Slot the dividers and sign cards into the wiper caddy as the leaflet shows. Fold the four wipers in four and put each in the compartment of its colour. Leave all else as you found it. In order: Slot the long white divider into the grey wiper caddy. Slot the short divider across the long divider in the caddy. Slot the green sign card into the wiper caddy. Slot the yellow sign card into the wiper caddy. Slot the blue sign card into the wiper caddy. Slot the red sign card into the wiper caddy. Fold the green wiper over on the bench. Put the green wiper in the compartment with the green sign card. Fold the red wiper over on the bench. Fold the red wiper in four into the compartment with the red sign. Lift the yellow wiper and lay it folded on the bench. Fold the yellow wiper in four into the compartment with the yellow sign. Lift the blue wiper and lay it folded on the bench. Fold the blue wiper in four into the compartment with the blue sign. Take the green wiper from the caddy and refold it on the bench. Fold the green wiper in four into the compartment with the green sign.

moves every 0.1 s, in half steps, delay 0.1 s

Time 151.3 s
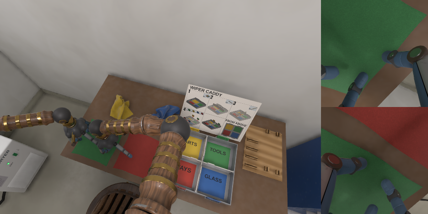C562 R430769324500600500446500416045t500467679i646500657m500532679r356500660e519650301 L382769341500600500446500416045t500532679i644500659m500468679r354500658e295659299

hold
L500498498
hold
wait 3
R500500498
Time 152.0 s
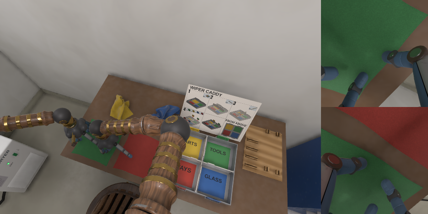C562 R430769324500600500446500416045t500467679i646500657m500532679r356500660e519650301 L382769341500600500446500416045t500532679i644500659m500468679r354500658e295659299

hold
hold
R501498498
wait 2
R501500498 L501500498
R501502498 L501502498
R501506498 L502506500
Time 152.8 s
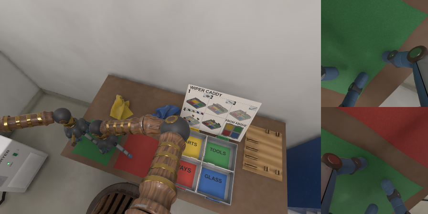C562 R430770325500600500446500416045t500467679i646500657m500532679r356500660e519650301 L382769341500600500446500416045t500532679i644500659m500468679r354500658e295659299

R501508498 L502508500
R501510496 L501510498
R501508496 L501510498
R501508498 L502508500
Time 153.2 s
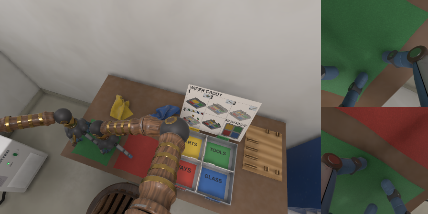C562 R430772324500600500446500416045t500467679i646500657m500532679r356500660e518652300 L382772341500600500446500416045t500532679i644500659m500468679r354500658e296660299

R502506500 L502504500
R501504498 L501506498
hold
hold
